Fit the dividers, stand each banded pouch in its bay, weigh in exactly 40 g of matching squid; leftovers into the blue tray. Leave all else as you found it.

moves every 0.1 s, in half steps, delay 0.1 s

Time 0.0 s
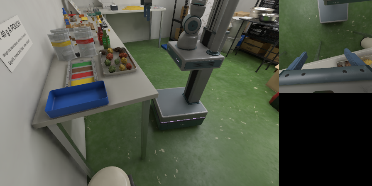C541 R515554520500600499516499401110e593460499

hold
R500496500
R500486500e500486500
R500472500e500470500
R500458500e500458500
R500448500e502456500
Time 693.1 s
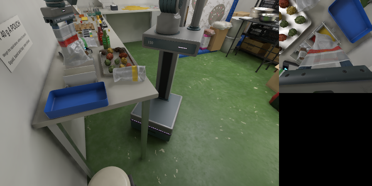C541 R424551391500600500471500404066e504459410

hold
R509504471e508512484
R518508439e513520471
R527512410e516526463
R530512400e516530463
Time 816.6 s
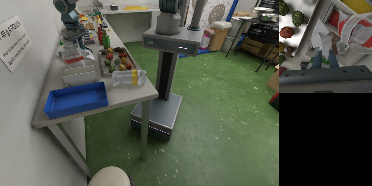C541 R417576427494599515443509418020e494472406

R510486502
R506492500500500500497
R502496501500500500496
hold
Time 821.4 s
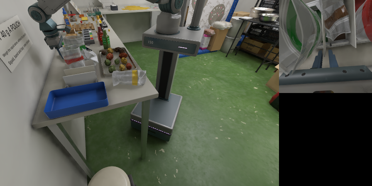C541 R392585425503599514524513404017e471492419

hold
hold
hold
hold
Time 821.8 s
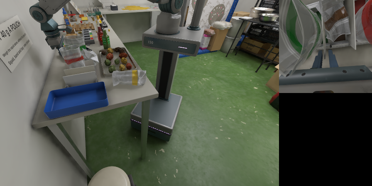C541 R393586425503599514524513404017e471491418

R499498502
hold
hold
R500500500
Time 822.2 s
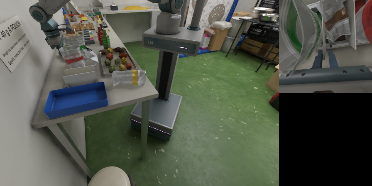C541 R393585425503599514524513404017e471491418

hold
hold
hold
hold
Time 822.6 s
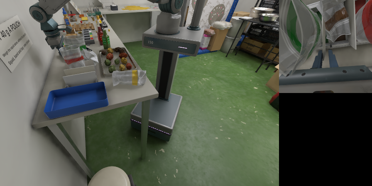C541 R393585425503599514524513404017e471491418

hold
hold
hold
hold
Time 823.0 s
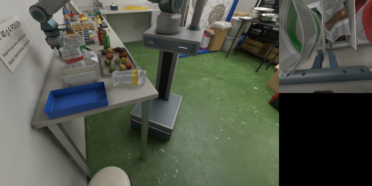C541 R393585425503599514524513404017e471491418

hold
hold
hold
hold
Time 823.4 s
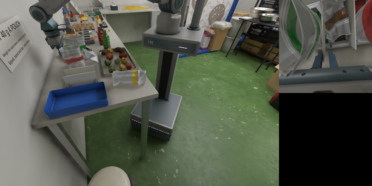C541 R393585425503599514524513404017e471491418

hold
hold
hold
hold
hold
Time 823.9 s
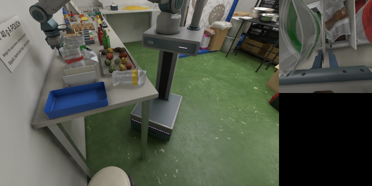C541 R393585425503599514524513404017e471491418

hold
hold
R499498502
R500496504498500499483
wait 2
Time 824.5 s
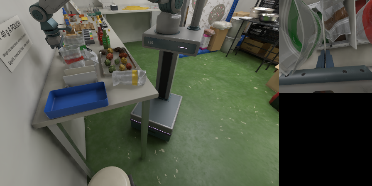C541 R393585425503599514524513404002e471491419

hold
hold
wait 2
R496488499495498509500
R492476497490496516500
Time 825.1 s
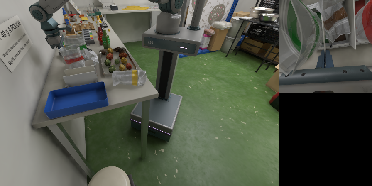C541 R393585426503599514524513404002e471490419

R491468497488496521500
R489468496488496521500
R486468493485494524500
R484466492482490525500
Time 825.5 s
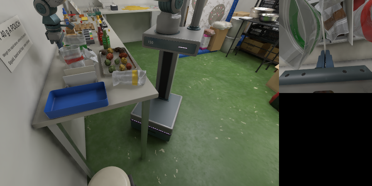C541 R391580425490599506525508403002e475481420

R480466491481490527500
R476464489481490527500
R474466488485492522500
R477468487492492516500
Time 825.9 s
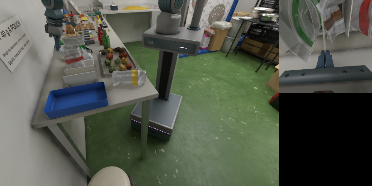C541 R387573423472596493530501405002e478470426

R476472485496494511500
R476474485497496509500
R484484490
hold
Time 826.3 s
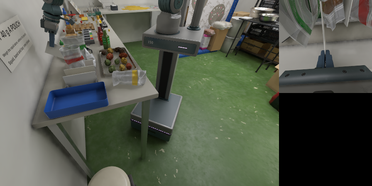C541 R382567420464592487534500406002e478467429

hold
hold
hold
hold
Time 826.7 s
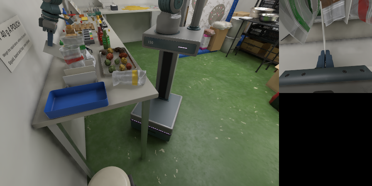C541 R381566420463592487534500406002e478467429

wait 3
R500498500
R500488500
R501466498501500498500
R501446496501500496500
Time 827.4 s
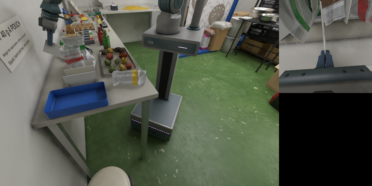C541 R381565420463592487534500406002e478467429

R501436496501500496500e519486490
R502438494501500496500e518488492
R502438494501500496500
R504436495502500494500
